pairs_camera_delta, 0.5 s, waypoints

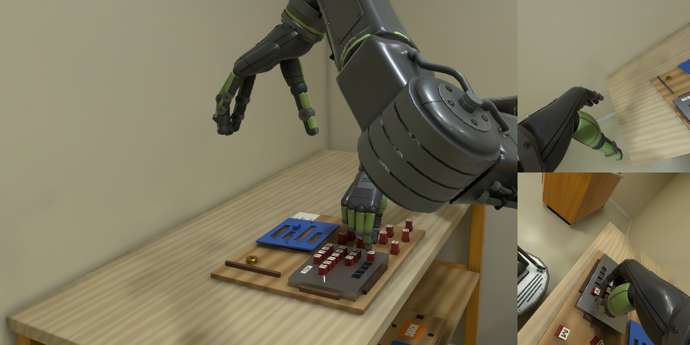R 225 137 1102, 4 97 26, -49 25 -84, 9, tips 15 30 124, 15 63 125, 6 44 73, -10 40 65, -21 39 59. L 16 -65 755, 5 96 27, 91 7 -41, 96, tips 15 12 123, 21 -106 124, 4 -106 125, -13 -107 122, -28 -104 102. Base. Camera 515, -5 -96 -27

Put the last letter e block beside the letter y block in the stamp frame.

R: position x=-5 y=-20 z=+61 rotation rx=-1.1 ry=-37.6 rz=-10.7 grip=+3 thumb thumb_x=+0 thumb_y=-2 thumb_z=+0 index index_x=+0 index_y=+2 index_z=+0 middle middle_x=+0 middle_y=+0 middle_z=+1 ring ring_x=+0 ring_y=+0 ring_z=+1 little little_x=+0 little_y=+0 little_z=-1 | L: position x=+0 y=+0 z=+0
